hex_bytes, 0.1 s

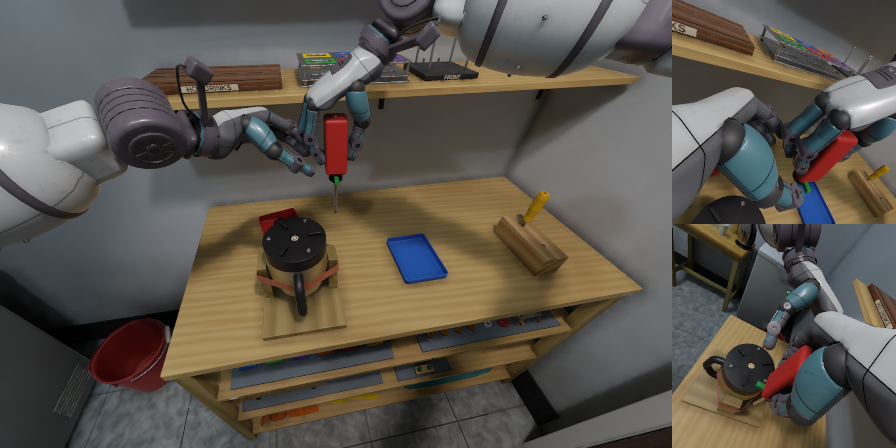R 0 232 461, 3 100 -2, -100 3 -7, 35, tips 21 31 153, 29 87 154, 6 88 154. L -60 236 459, 82 57 7, 9 0 -100, 74, tips 21 -11 154, 30 -105 155, 6 -105 155. Base. Head -10 42. Camera 619, 0 67 74, 100 0 0

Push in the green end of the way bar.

800800800800800800D3080080080080080080080080080080B7F88488008008005F8800800800800800800800800800800800800800800
